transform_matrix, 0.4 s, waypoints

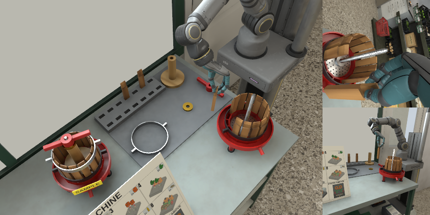R 479 134 264, 28 20 -94, -59 80 -1, 1, tips 13 33 105, 21 48 105, 5 47 105. Base. Camera 1014 494 1024, -37 -46 -80, -73 69 -6
matrix: -0.755 -0.594 0.278 0.479 -0.560 0.805 0.197 0.134 -0.341 -0.007 -0.940 0.264; gripper: 0.001; thumb: 0.013 0.033 0.105; index: 0.021 0.048 0.105; middle: 0.005 0.047 0.105
base: 0.000 0.000 0.000

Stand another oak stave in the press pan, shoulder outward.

matrix: -0.357 -0.925 0.128 0.456 -0.871 0.379 0.313 0.192 -0.338 0.000 -0.941 0.250; gripper: 0.000; thumb: 0.014 0.045 0.100; index: 0.019 0.041 0.103; middle: 0.005 0.040 0.102
